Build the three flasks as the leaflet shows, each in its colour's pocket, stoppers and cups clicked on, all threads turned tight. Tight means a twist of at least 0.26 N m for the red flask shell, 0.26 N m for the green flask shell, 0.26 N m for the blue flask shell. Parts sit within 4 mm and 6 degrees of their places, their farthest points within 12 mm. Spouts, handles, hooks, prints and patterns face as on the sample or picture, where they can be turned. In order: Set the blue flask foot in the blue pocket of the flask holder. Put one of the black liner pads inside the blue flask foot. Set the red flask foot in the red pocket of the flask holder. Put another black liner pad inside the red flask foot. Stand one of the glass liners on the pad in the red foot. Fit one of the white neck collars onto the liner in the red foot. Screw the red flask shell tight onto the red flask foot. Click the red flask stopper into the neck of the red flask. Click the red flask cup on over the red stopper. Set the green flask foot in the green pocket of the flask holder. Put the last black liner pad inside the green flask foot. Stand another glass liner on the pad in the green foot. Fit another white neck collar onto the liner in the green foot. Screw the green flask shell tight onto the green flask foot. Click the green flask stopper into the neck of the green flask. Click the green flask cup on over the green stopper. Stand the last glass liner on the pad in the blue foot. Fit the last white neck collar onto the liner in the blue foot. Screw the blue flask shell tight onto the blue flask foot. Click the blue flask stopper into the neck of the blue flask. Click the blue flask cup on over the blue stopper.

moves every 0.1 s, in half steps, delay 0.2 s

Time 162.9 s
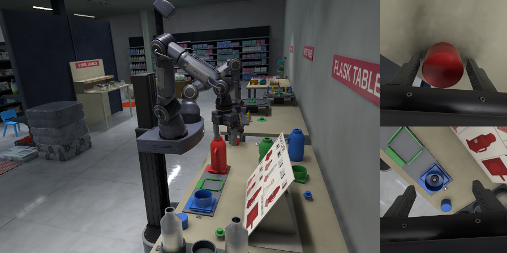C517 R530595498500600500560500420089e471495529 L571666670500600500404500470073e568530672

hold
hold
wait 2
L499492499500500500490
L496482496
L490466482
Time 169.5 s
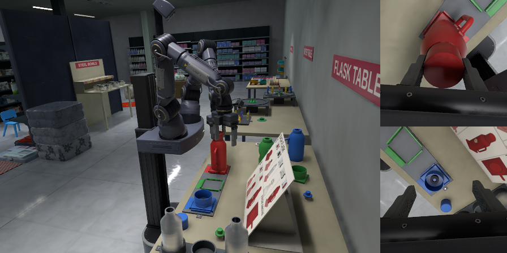C517 R530595497500600500560500420089e471495529 L530618574500600500404500470055e522500625

L497498503500500500540
L499498504500500500540
L499498504500500500540
L500498503500500500528
L499500501
L499500501
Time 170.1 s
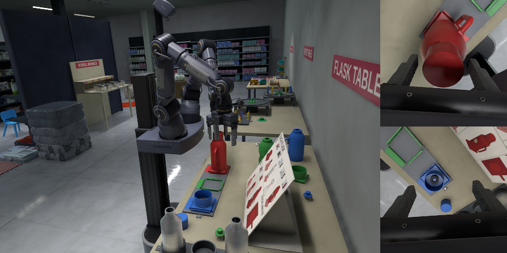C517 R530595497500600500560500420089e471495529 L530618574500600500404500470094e522500625

hold
hold
hold
L499486501
L499470501
L497454503
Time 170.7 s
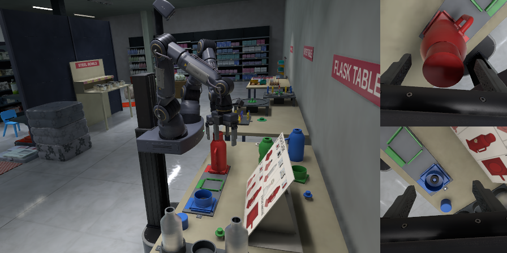C517 R530595497500600500560500420089e471495529 L530617574500600500405500470100e522500625

L499448504
L500456503
L499470501
L499484501
hold
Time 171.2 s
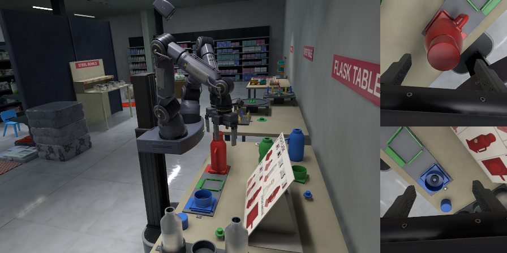C517 R530595497500600500560500420089e471495529 L530606574500600500404500470100e520496632

hold
hold
B501500496
B503500485
B505499470
B507498456
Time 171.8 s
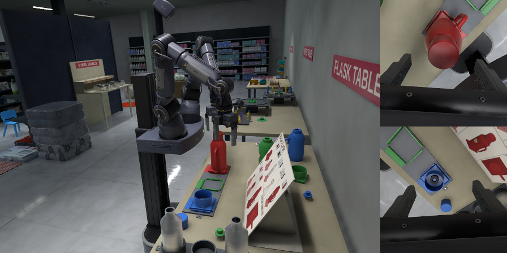C517 R529595497500600500560500420089e470495529 L530605574500600500404500471100e521496632

B510498443
B511498436
B512498430
B512498430
B512498433
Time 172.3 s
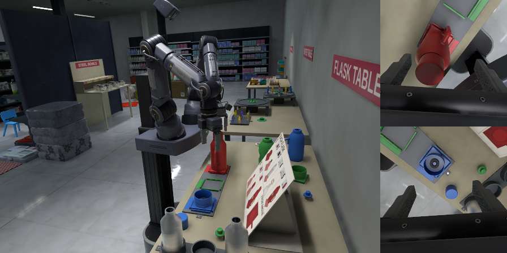C517 R508595484500600500543500410089e455495527 L524606559500600500400500491100e527496617

B510498441
B508498452
B506499467
B503499481
L500498503500500500500
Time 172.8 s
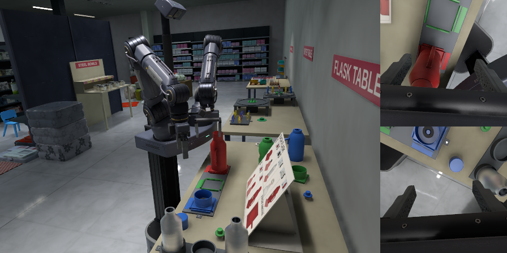C517 R482595475500600500522500402089e441495529 L514606545500600500401500513100e529496602

hold
hold
hold
L509500503
L523500503
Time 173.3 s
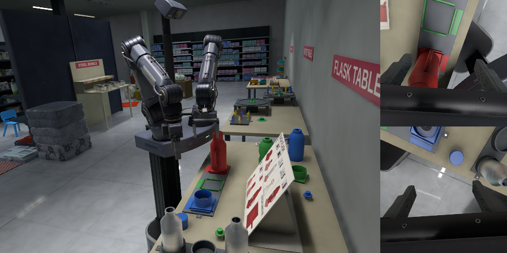C517 R479595475500600500520500402089e440495529 L513605544500600500401500515100e529496601

L552504504
L581508503
L602510502
L608510501
L612510503
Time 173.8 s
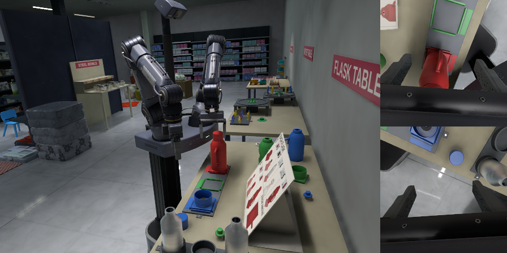C517 R479595475500600500520500402089e440495529 L526607544500600500401500515100e538497602

L612510503
L613510501
L610510501
L610510501
L613510501
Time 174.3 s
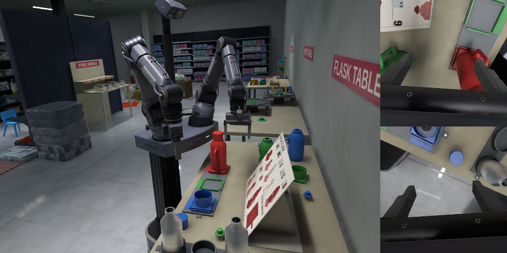C517 R479595475500600500520500402089e440495529 L557610543500600500401500515100e552501603

L613510501
L613512501
L609512503
L612512503
L605516501
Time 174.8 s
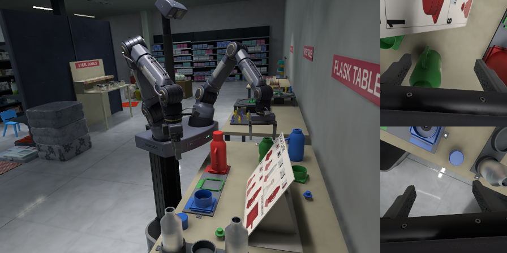C517 R479595475500600500520500402089e440495529 L588613543500600500401500515100e565510602

L602528502
L586552500
L569574501
L558590501
L552596501
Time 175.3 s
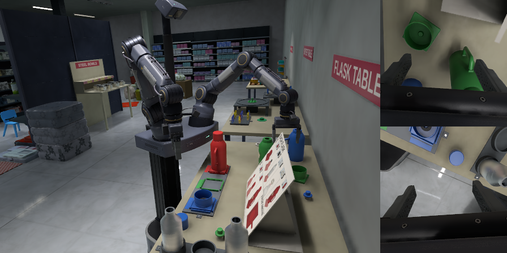C517 R479595475500600500520500402089e440495529 L615623543500600500401500515100e578526597

L547590501
L542582502
L528556502
L513528501
hold
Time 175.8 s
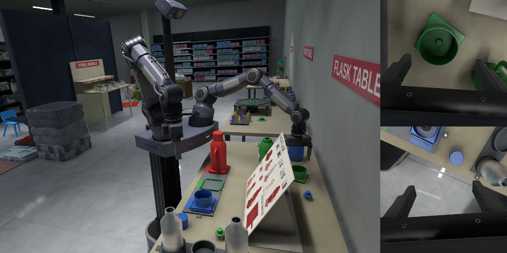C517 R479595475500600500520500402089e440495529 L629647543500600500401500515100e586546593

L500500500
hold
hold
hold
hold
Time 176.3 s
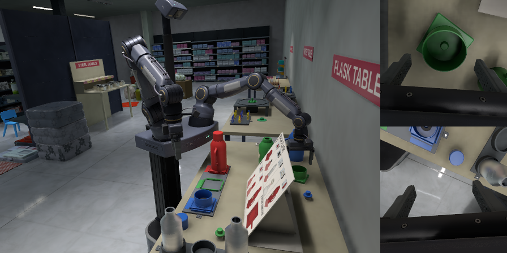C517 R479595475500600500520500402089e440495529 L630649543501600500401501515100e586547592

hold
L497498500
hold
L499498501
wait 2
L499520499
L496544496
L497554497
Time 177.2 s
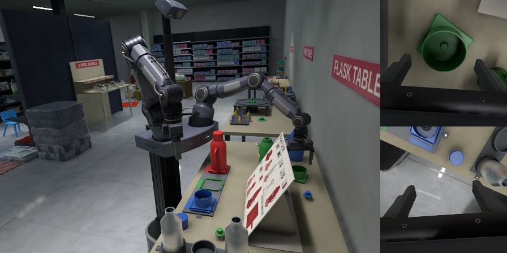C517 R479595475500600500520500402089e440495529 L630651542501600500401501515100e586549592

L500550500
L499540501
L499524501
L497510503
hold
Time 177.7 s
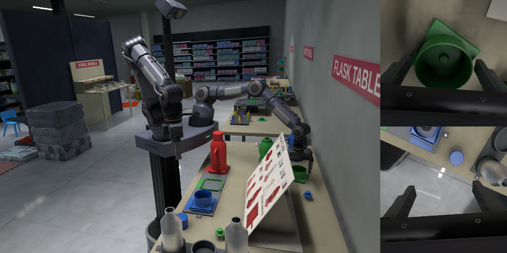C517 R479595475500600500520500402089e440495529 L629663542500600500401500515100e587558590

hold
L499498501500500500476
hold
hold
hold
hold
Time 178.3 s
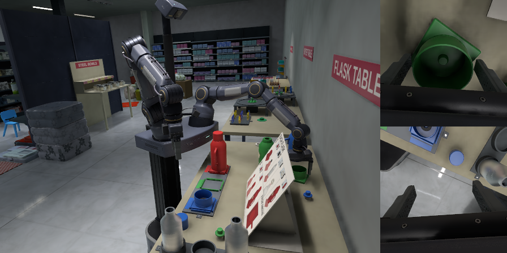C517 R479595475500600500520500402089e440495529 L629663542500600500401500515089e587558589

hold
hold
L500498503500500500494
hold
hold
L499498501
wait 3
L499488501
L499476501
L496446501
L489418500
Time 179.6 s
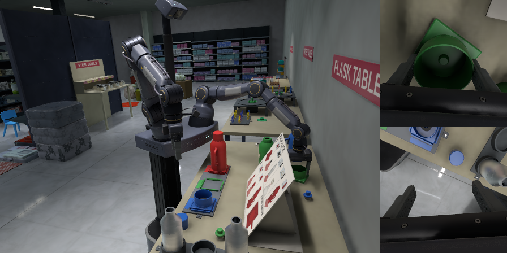C517 R479595475500600500520500402089e440495529 L629661542501600500401501515080e587556590

L484398499500498500500
L479390499
L476392502501498501500
L477390500
L477386500499498501500
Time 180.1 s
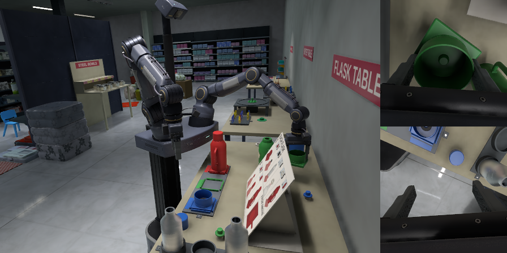C517 R479595475500600500520500402089e440495529 L625635541501600500401500513080e582536594

L477392500
L476388499500498500500
L475390500
L472390500500496500500
L466398498
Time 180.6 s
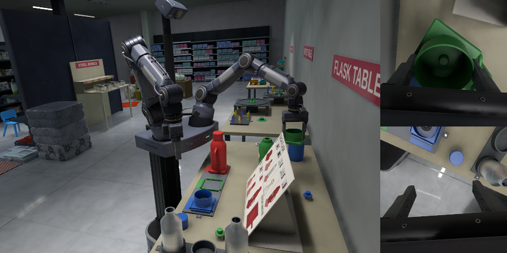C517 R479595475500600500520500402089e440495529 L618605541500600500401500512080e575519600

L446424498500496500500
L422446497500494500500
L402472494501492501500
L394494494501490501500
L392516493500490500500
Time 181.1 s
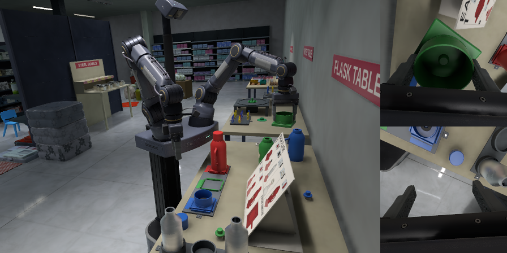C517 R479595475500600500520500402089e440495529 L601586540500600500400500506080e564507606

L394528494500492500500
L398540496500492500500
L402548494500490500500
L401552496499490501500
L404550496499492501500e463498472
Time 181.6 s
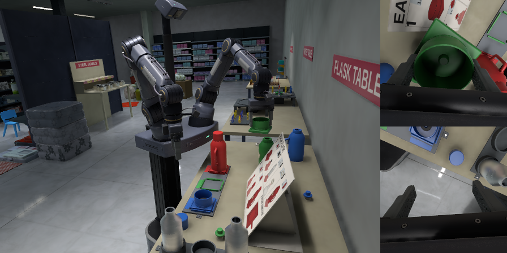C517 R479595475500600500520500402089e440495529 L573595537501600500400501497080e554501605

L404550496500492500500
L400552494500492500500
L401552496500492500500
L404552496499492501500
L407556496499492501500
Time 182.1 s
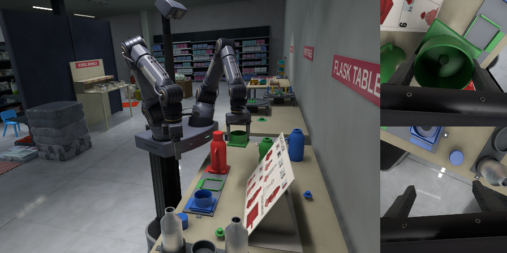C517 R479595475500600500520500402089e440495529 L546610535501600500401501489080e543502596

L414560497500494500500
L429574498500494500500
L448588499
L460598501499496501500
L465602499
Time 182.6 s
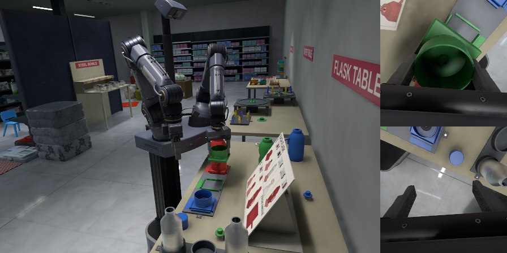C517 R479595475500600500520500402089e440495529 L525630534501600500401501483080e531509581

L467598499500498500500
L472584500500498500500
L480558503
L492526503
L496508501
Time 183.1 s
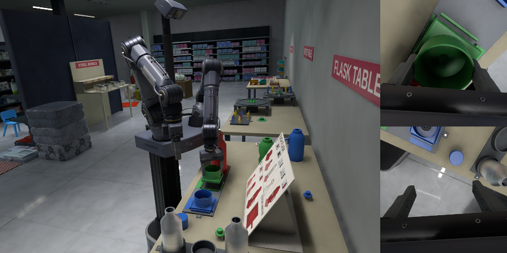C517 R479595475500600500520500402089e440495529 L517654533500600501402500481080e524525568

L499500501
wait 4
L500498503
hold
hold
L501508501
L504518501
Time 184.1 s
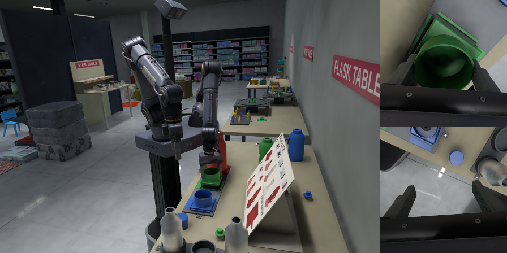C517 R479595475500600500520500402089e440495529 L516655533500600500402500481080e523526567

L504520501
L501514501
L500512503
L500510503
L499508504
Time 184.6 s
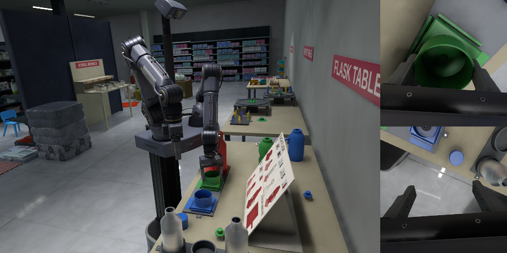C517 R479595475500600500520500402089e440495529 L517660533500600500402500481080e523530565

L499506504500500500500
hold
hold
L500500503500500500512
hold
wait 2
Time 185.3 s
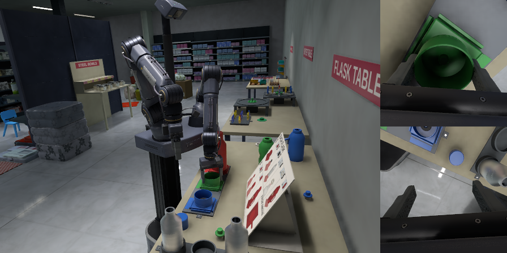C517 R479595475500600500520500402089e440495529 L517661533500600500402500480080e523531564

hold
hold
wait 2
L500490503
L500478503
L500450503
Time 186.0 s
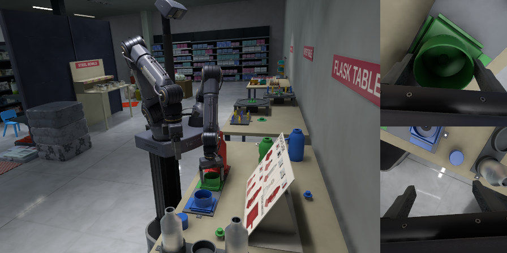C517 R479595475500600500520500402089e440495529 L517661533500600500402500480092e523530564

L504420504
L514406514
L527406524
L543412536
L554418545
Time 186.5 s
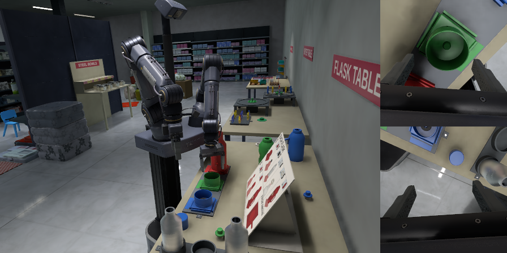C517 R479595475500600500520500402089e440495529 L520641536500600500402500480092e527515576

L560420547
L563422550500498500500
L566426553
L569430556
L569434556501498499500
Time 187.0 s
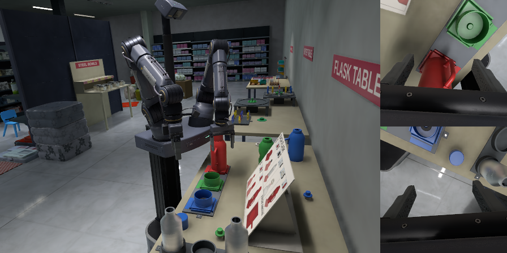C517 R479595475500600500520500402089e440495529 L536619548500600499402500480092e539499597

L570440557
L574456558
L577476561
L580496564500498500500
L584514568
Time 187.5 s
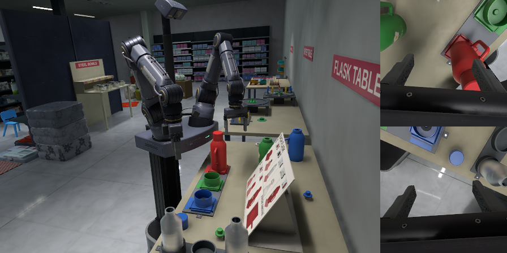C517 R479595475500600500520500402089e440495529 L556606564500600500402500479092e546493619

L586522567500498500500
L584524568
L583526567
L584526568501498499500
L586526567
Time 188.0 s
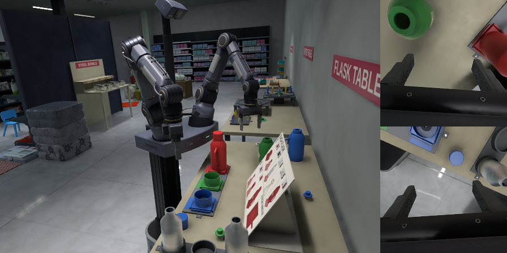C517 R479595475500600500520500402089e440495529 L580611582500600500403500477092e555495628

L584528568500498500500
L581526565
L584526565
L584528565501498499500
L581528565
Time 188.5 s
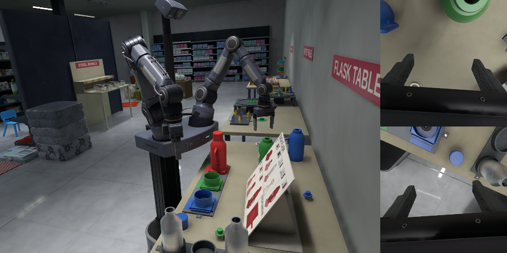C517 R479595475500600500520500402089e440495529 L603619600499600500403499476092e566500632

L584528568499498499500
L583528567499498499500
L580534564
L579538563
L579540563500498500500
